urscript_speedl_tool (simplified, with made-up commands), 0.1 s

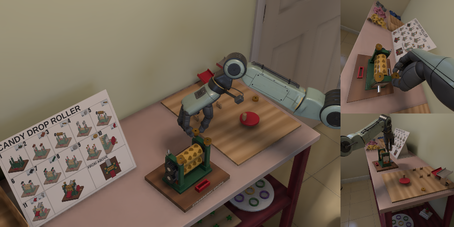R 87 1183 1279, 1 100 -1, -98 0 -19, 16, tips 18 39 148, 31 75 150, 7 73 149, -14 52 68. Base. Camera 1358, 0 66 75, 100 0 0

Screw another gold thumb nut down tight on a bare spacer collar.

speedl(in_tool([0.000, 0.000, 0.000, 0.00, -0.03, 1.31]), a=5)
rq_move(253)
set_thumb([0.000, 0.000, 0.000])
set_index([0.000, 0.000, 0.000])
set_middle([0.000, 0.000, 0.000])
set_ring([0.000, 0.000, 0.000])
set_base([0.000, 0.000, 0.00])
